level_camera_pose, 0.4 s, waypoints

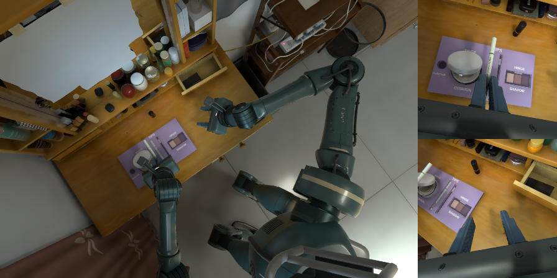R -16 973 180, -60 79 13, 23 0 97, 46. L -177 996 30, -29 85 44, 83 1 55, 7. Base. Camera 1097, 1 99 10, 100 -1 0
R496743295440579513523500597046 L456749258471585544583501555007 B500500500

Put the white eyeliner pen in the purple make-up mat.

L458749260470585544583501555000
